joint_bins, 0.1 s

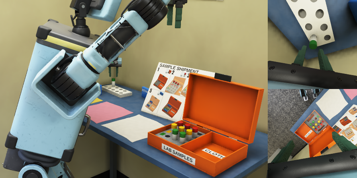R joints 152 9 -89 62 -53 115 -118, 430 -45 534, 0 0 -100, 0 100 0, 110. L joints 85 91 -80 49 90 -69 43, 275 864 107, 3 25 -97, -99 12 0, 35. Torso joints 466. Base. Camera 93 -1263 636, 15 95 -28, 99 -15 2

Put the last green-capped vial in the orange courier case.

128 128 128 128 128 128 128 255 126 127 126 127 131 131 128 80 128 128 128 128
